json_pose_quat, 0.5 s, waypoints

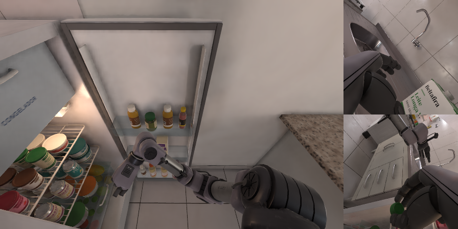R 462 -162 912, 43 22 -88, -18 97 16, 21, tips 15 28 124, 22 64 125, 5 64 124, -12 43 55, -28 40 50. L 524 375 973, 99 7 -11, 7 -100 0, 96, tips 15 21 118, 27 -111 121, 5 -112 122, -17 -112 118, -40 -105 101. Base. Camera 194 -75 1516, 30 -65 -70, -91 -41 0
{"right": {"position": [0.462, -0.162, 0.912], "rotation": [0.230, -0.073, 0.966, 0.098], "gripper": 0.021, "thumb": [0.015, 0.028, 0.124], "index": [0.022, 0.064, 0.125], "middle": [0.005, 0.064, 0.124], "ring": [-0.012, 0.043, 0.055], "little": [-0.028, 0.040, 0.050]}, "left": {"position": [0.524, 0.375, 0.973], "rotation": [0.022, -0.746, -0.025, -0.666], "gripper": 0.096, "thumb": [0.015, 0.021, 0.118], "index": [0.027, -0.111, 0.121], "middle": [0.005, -0.112, 0.122], "ring": [-0.017, -0.112, 0.118], "little": [-0.040, -0.105, 0.101]}, "base": [0.000, 0.000, 0.000]}

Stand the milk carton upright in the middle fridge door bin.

{"right": {"position": [0.462, -0.161, 0.912], "gripper": 0.005, "thumb": [0.016, 0.037, 0.122], "index": [0.022, 0.060, 0.124], "middle": [0.005, 0.058, 0.122], "ring": [-0.012, 0.042, 0.056], "little": [-0.027, 0.040, 0.051]}, "left": {"position": [0.585, 0.375, 0.975], "rotation": [0.014, -0.746, -0.017, -0.666], "thumb": [0.015, 0.014, 0.120], "index": [0.026, -0.108, 0.122], "middle": [0.005, -0.110, 0.122], "little": [-0.041, -0.107, 0.099]}}
